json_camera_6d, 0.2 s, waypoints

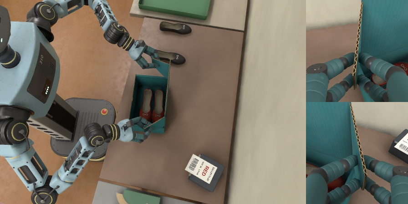R -20 105 998, 86 -6 51, 26 90 -34, 0, tips 19 -4 129, 19 10 128, -19 13 129, -19 -2 125. L 12 -168 1093, 79 53 31, -46 84 -28, 0, tips 19 7 131, 19 -6 130, -19 -8 132, -19 6 130. Base. Camera 1158, -4 -34 -94
{"right": {"position": [-0.020, 0.105, 0.998], "rotation": [0.438, -0.428, -0.791, 0.263, 0.902, -0.342], "gripper": 0.000, "thumb": [0.019, -0.004, 0.129], "index": [0.019, 0.010, 0.128], "middle": [-0.019, 0.013, 0.129], "ring": [-0.019, -0.002, 0.125]}, "left": {"position": [0.012, -0.168, 1.093], "rotation": [0.407, -0.081, -0.910, -0.459, 0.843, -0.280], "gripper": 0.000, "thumb": [0.019, 0.007, 0.131], "index": [0.019, -0.006, 0.130], "middle": [-0.019, -0.008, 0.132], "ring": [-0.019, 0.006, 0.130]}, "base": [0.000, 0.000, 0.000]}

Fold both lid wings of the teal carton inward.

{"right": {"position": [-0.023, 0.090, 1.004], "rotation": [0.448, -0.335, -0.829, 0.070, 0.937, -0.341], "gripper": 0.000, "thumb": [0.019, 0.006, 0.124], "index": [0.019, 0.002, 0.125], "middle": [-0.019, 0.002, 0.125], "ring": [-0.019, -0.001, 0.124]}, "left": {"position": [0.007, -0.155, 1.091], "rotation": [0.434, -0.175, -0.884, -0.273, 0.909, -0.314], "gripper": 0.000, "thumb": [0.019, -0.007, 0.125], "index": [0.019, 0.010, 0.121], "middle": [-0.019, 0.016, 0.119], "ring": [-0.019, -0.010, 0.121]}, "base": [0.000, 0.000, 0.000]}
